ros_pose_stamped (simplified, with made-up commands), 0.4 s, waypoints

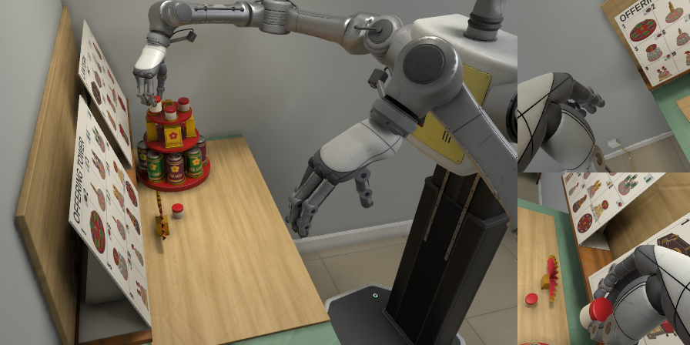R 644 -531 348, 1 0 -100, 75 67 0, 26, tips 15 29 134, 26 71 135, 6 72 135, -12 46 60. L 572 238 516, 0 0 -100, -100 0 0, 104, tips 9 10 133, 25 -112 135, 7 -113 135, -11 -113 131. Base. Camera 907 649 948, -37 -72 -59, -90 43 4
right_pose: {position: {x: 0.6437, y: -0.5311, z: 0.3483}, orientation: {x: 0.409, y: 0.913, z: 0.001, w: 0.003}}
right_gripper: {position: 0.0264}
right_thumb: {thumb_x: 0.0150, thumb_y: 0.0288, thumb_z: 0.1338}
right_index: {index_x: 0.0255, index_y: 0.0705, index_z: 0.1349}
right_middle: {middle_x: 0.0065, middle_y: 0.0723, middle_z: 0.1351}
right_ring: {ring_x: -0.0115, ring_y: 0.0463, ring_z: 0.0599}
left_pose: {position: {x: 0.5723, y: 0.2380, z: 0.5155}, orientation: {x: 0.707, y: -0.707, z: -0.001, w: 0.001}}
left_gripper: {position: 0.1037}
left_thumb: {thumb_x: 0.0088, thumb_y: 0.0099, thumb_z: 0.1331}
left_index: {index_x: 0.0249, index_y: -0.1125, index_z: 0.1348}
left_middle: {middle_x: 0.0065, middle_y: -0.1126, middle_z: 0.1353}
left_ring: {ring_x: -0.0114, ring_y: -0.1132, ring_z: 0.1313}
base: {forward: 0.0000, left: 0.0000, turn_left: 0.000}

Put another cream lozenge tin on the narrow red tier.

right_pose: {position: {x: 0.6317, y: -0.6183, z: 0.3522}, orientation: {x: 0.416, y: 0.910, z: 0.001, w: 0.002}}
right_gripper: {position: 0.0116}
right_thumb: {thumb_x: 0.0130, thumb_y: 0.0468, thumb_z: 0.1288}
right_index: {index_x: 0.0244, index_y: 0.0635, index_z: 0.1330}
right_middle: {middle_x: 0.0060, middle_y: 0.0627, middle_z: 0.1321}
right_ring: {ring_x: -0.0116, ring_y: 0.0461, ring_z: 0.0602}
left_pose: {position: {x: 0.5722, y: 0.2379, z: 0.5154}, orientation: {x: 0.707, y: -0.707, z: 0.000, w: 0.001}}
